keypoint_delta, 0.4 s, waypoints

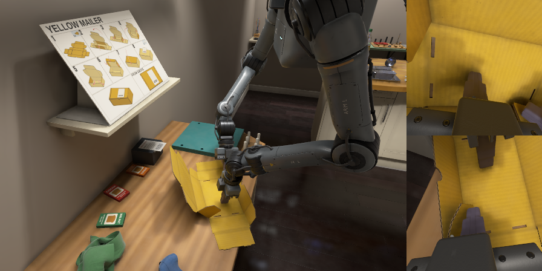R 99 711 862, 2 82 -57, -98 -10 -18, 0. L 80 733 746, -16 97 16, -18 -19 96, 0. Base. Camera 1569, 0 51 86, 100 0 0

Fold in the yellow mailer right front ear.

R493466560503500501494499499 L500510501498500500498500500 B500500500
